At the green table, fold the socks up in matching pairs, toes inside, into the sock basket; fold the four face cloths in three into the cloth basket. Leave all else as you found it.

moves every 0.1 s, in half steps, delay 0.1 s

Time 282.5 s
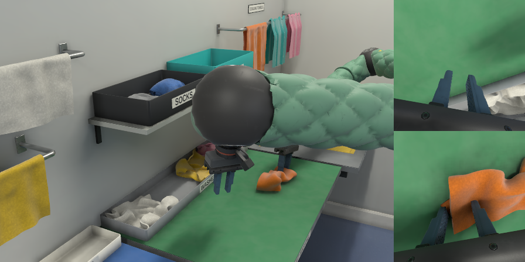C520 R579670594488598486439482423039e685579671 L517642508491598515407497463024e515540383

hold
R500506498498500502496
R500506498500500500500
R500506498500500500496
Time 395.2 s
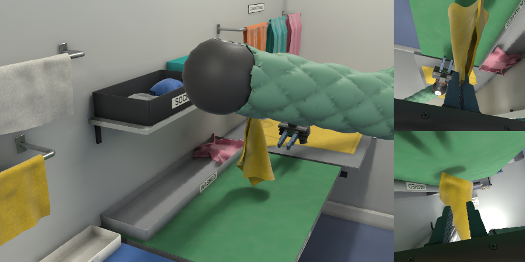C520 R578643593447535422583501444024e725590667 L545595552527583549413498550003e511533401

L504494500486516519500
L502494498486516519500e502468544
L502492498488518519500
L500492496488518519500
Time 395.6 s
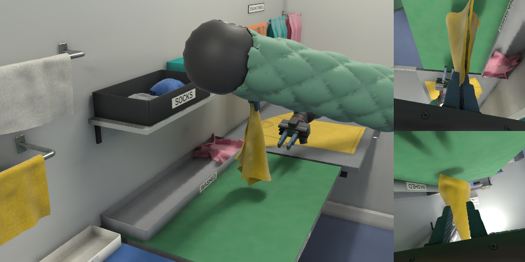C520 R578643593447535422583501444024e725590667 L545594553520590538420493560003e511526409

L500492498488518519500
L500492498488516519500
L500492498488518519500
L500494498490520519500e505474542
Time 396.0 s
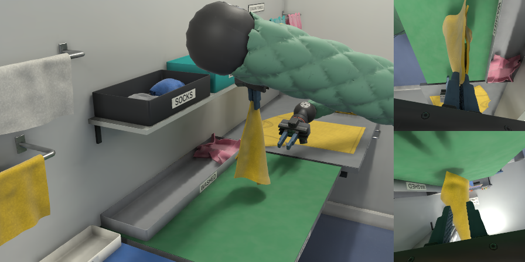C520 R578643593447535422583501444024e725590667 L545593553512595527430488570003e513520416

L502496498491520517500
L502494498491520517500
L502494498492522519500
L502494498493524517500
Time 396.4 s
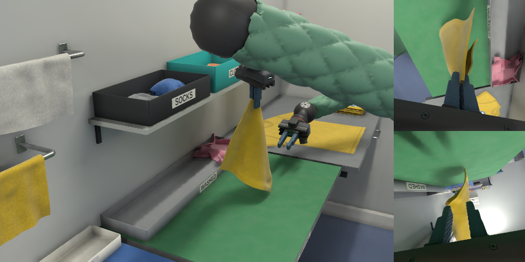C520 R578643593447535422583501444024e725590667 L545592553503598519442486580003e514515421

L502494498493524517500
L502494498493522517500
L502494500491522517500e507480534
L500494500491522517500
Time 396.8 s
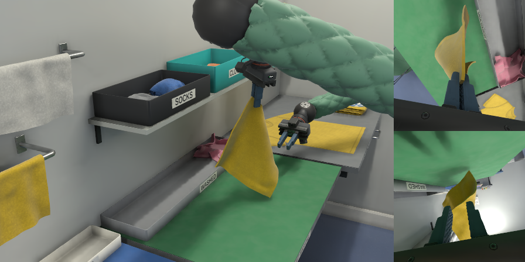C520 R578643593447535422583501444024e725590667 L545592554493599514459484590003e515511426

L500494498491522517500
L500496498493522517500
L500494498493522517500
L500494498493522517500
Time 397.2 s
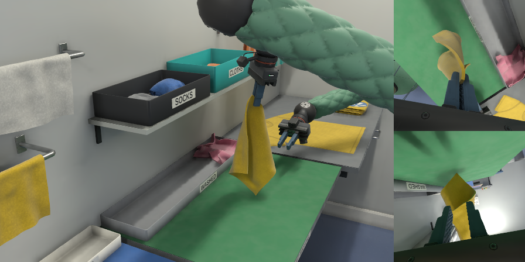C520 R578643593447535422583501444024e725590667 L545591554484598510475486596003e517507431

L502494500493522517500
L502496500495522516500e506488524
L502498498497522518500
L502498496499522518500
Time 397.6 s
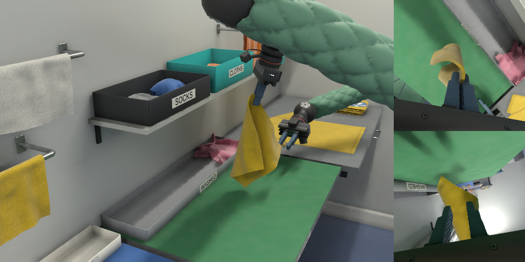C520 R578643593447535422583501444024e724590667 L545590554473596509493488599003e519503434

L500498496500522520500
L500498498500522520500
L502500500499522518500
L502500498499522518500
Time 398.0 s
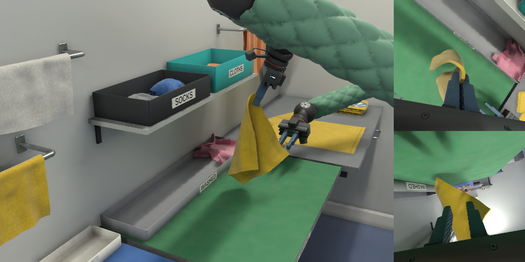C520 R578643593447535422583501444024e724590667 L545591554462591514510489599003e520501435

L502498498499522518500e505492512
L502498498500522520500
L502498498500522520500
L502498498499522518500
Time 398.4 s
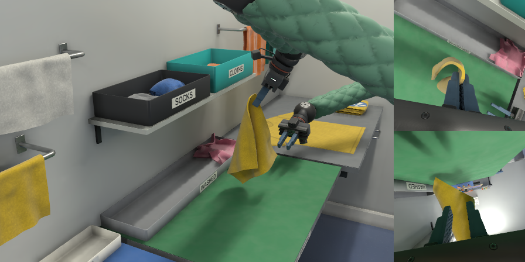C520 R578643593447535422583501444024e724590667 L545591555453586520527492596003e522498436

L504498498499522518500
L502498500499522518500
L504498500499522518500
L502498498501514512500
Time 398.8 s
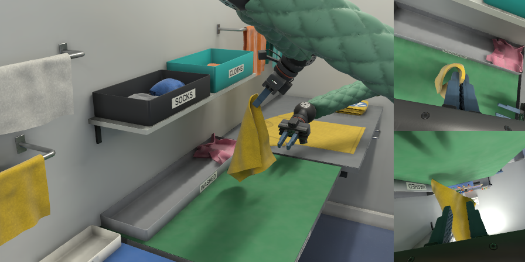C520 R578643593447535422583501444024e724590667 L545591555446579528543498590003e523497437

hold
hold
L502496498
hold
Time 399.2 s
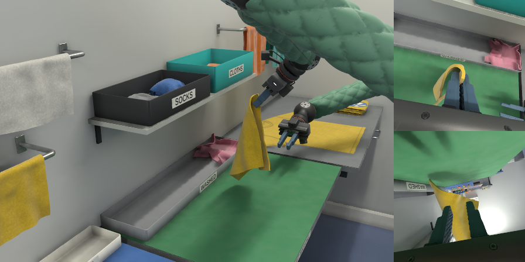C520 R578643593447535422583501444024e724590668 L545591555443576531548500588003e523496436

hold
hold
hold
hold
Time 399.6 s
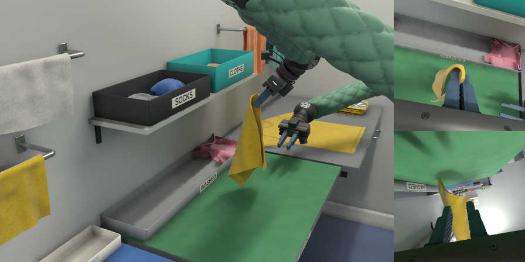C520 R578643593447535422583501444024e724590668 L545591555443576531548500588003e523496437

hold
hold
hold
hold
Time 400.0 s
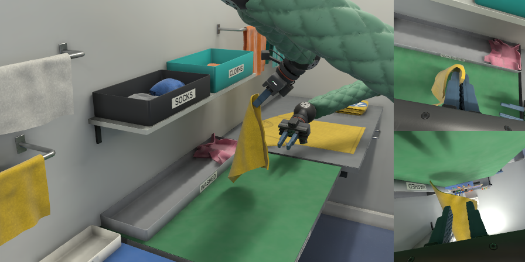C520 R578643593447535422583501444024e724590668 L545591555443576531548500588003e523496437

hold
hold
hold
hold
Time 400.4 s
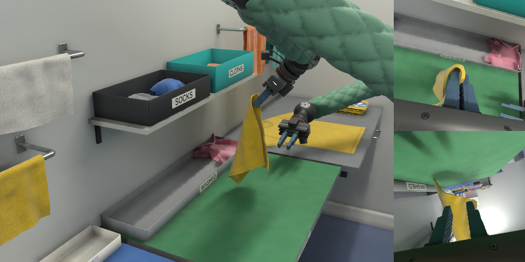C520 R578643593447535422583501444024e724590668 L545591555443576531548500588003e523496437

hold
hold
hold
hold
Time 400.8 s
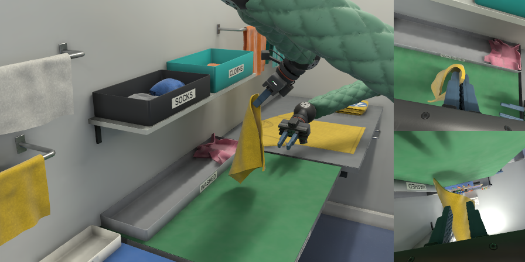C520 R578643593447535422583501444024e724590668 L545591555443576531548500588003e523496437

hold
hold
hold
hold
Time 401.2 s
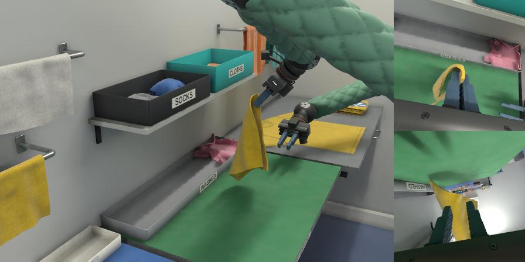C520 R578643593447535422583501444024e724590668 L545591555443576531548500588003e523496437

hold
hold
hold
hold
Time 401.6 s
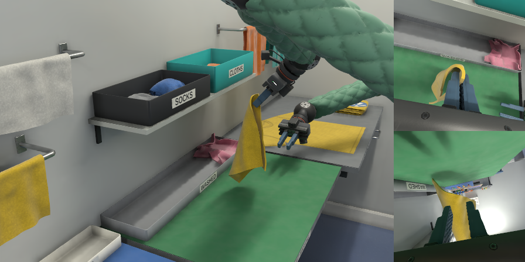C520 R578643593447535422583501444024e724590668 L545591555443576531548500588003e523496437

hold
hold
hold
hold
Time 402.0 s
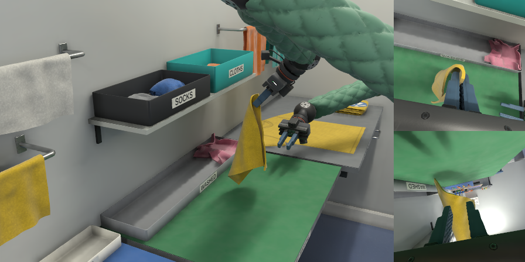C520 R578643593447535422583501444024e724590668 L545591555443576531548500588003e523496437

hold
hold
hold
hold
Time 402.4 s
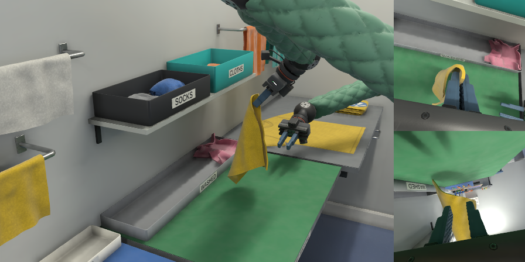C520 R578643593447535422583501444024e724590668 L545591555443576531548500588003e523496437

hold
R501496492500502500500 L499496492500490500500
R501496488498506500500 L497496490500480500500e506494530
R501496486498508502500 L497494490500474500500
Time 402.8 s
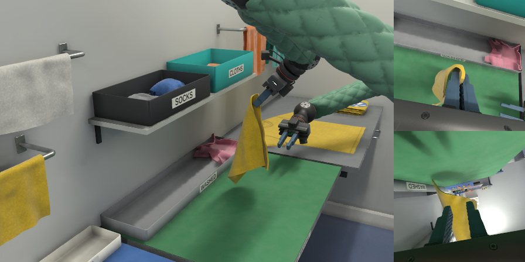C520 R578643593447535423583501444024e724590667 L545591555443576530546500589003e523496437

R501496488500508502500 L497494490500474500500
R501494486500508500500 L495494488500472500500
R501494486500508500500 L495494486500472500500
R501496488500508500500 L495494486500472500500
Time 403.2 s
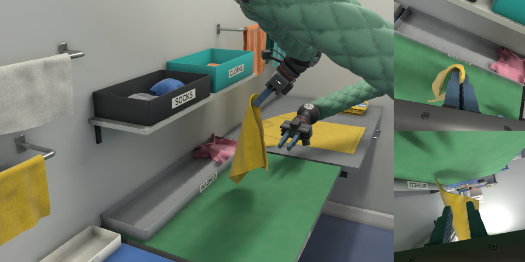C520 R578643590442534426579500439024e726590667 L544591553438576519528499596003e525494442

R503496486500506500500 L497494488500472502500
R503496486500506502500 L497496490500472502500
R501496488498508502500 L497496490500474500500
R501496486498508500500 L497496488500474500500e504500528
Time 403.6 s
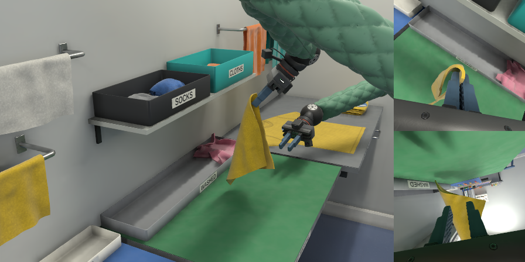C520 R578642588438533428576501435024e727590667 L543590552435576506508499600003e526492447

R501494484500508500500 L497496488500474500500e506498530
R501494482500508502500 L497496488500472500500
R501494484498510502500 L497498488500472500500
R501496482498510502500 L495498488500472500500
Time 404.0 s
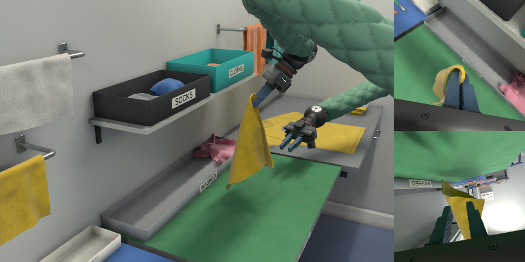C520 R578642586434532432572501431024e727590667 L542590550436576494489499599003e528491451

R501496484500508502500 L497498488500474500500
R501494484500508502500 L497496486500472500500
R501492484498508500500 L497496488500472500500
R501494484498508500500 L497496488500472500500e502506524
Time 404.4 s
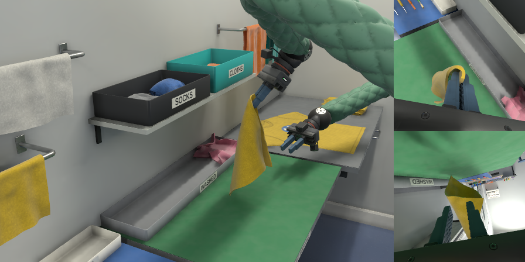C520 R578642583429530436567501426024e727590667 L541590548438576481470499595003e528492455

R501496482498508502500 L497498488500472500500e502504522
R501494482500510502500 L499498488500474500500
R499494482500510502500 L499498488500472500500
R497492482500508502500 L497498488500470500500
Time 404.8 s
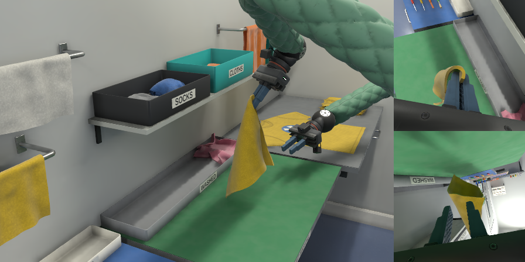C520 R578641580425529440562500422024e726588667 L540590546443576469452499588003e529492457

R498494480498508500500 L495498488500472500500
R499492482498508500500 L495498488500472500500
R499492482500508502500 L497498488500472500500
R499492482500508502500 L499498488500470500500e497510516
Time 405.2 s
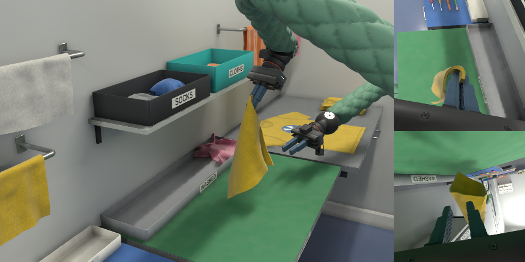C520 R577640577421528445557500418024e723585669 L539590544451577458435500576003e528493459

R498492480500508502500 L499498488500470500500e499506514
R499494482500508502500 L499498488500472500500
R497494482500510502500 L499498488500472500500
R497492484498510500500 L497500488500472500500
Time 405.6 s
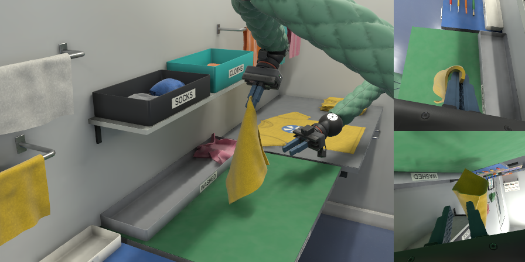C520 R577640574418526450553501415024e718581670 L539590542461576449420500560003e528494460

R499492482498508500500 L497500488500472500500
R499494484500508502500 L497500488500474500500
R499494484500508502500 L497500490502474500500
R497494484500508502500 L499500490502476500500
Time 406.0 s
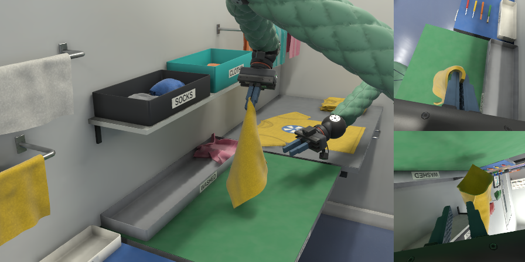C520 R576639571414525455547500412024e714580671 L538591541472576442410500543003e527495460

R497494484500508502500 L499500490500474500500e497510508
R497494484500508502500 L497498490500474500500e497508508
R499494486500508502500 L499498490500474500500e495512506
R499492484500508502500 L499500488500474500500e492514505
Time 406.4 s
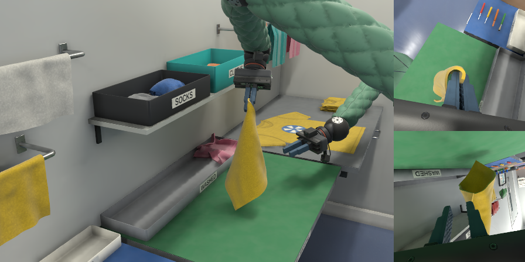C520 R576638569412524460542501409024e710581671 L537591539483577438403499526003e527496459

R499494484498508500500 L497500490500474500500
R497492484498508500500 L497500492500476500500
R497494484500508502500 L499502492500478500500
R495494486500508502500 L502506494500484500500
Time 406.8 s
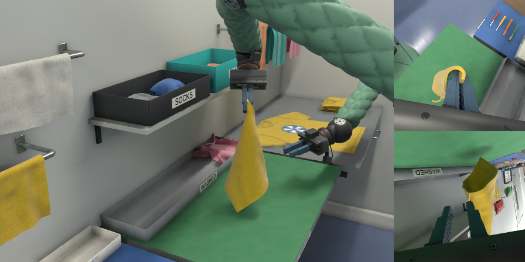C520 R575638566409523465536500407024e705582671 L537592538494577436400499508003e525497457

R495494486500506502500 L500510496500490500500
R495494486500506502500 L502512496500492500500
R495496488500508502500 L502512496502494500500
R495496492 L502508496
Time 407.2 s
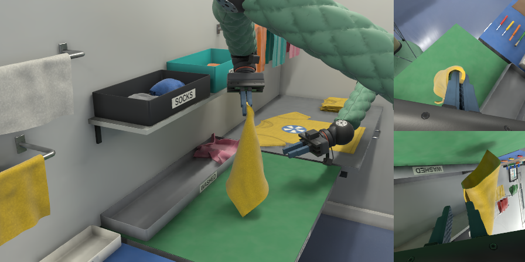C520 R574637564407522469532501405024e701584671 L537594537500577436400499499003e524499457

hold
R500496498500500502500
hold
hold
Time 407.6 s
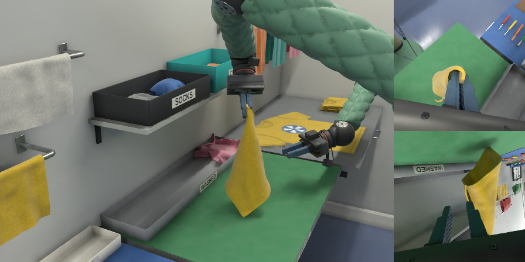C520 R573637563406521472529501404024e699585671 L537595537501577436400500498003e524500457

hold
hold
L500498496
R500496496
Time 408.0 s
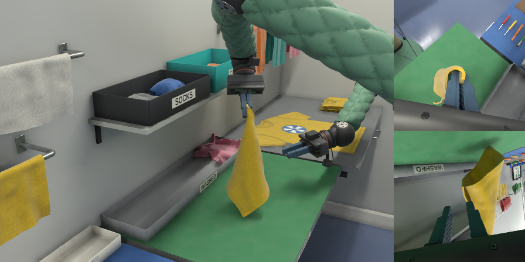C520 R573637563406521471529501404024e699585671 L537595537501577436400500498003e524500457

hold
hold
hold
hold
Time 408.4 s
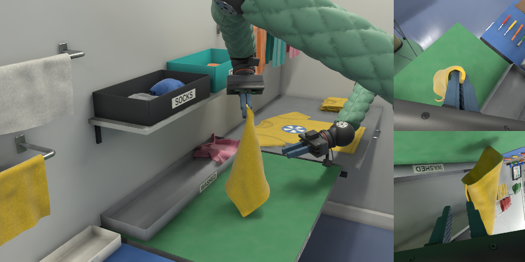C520 R573637563406521471529501404024e698585671 L537595537501577436400500498003e524500457

hold
hold
hold
hold
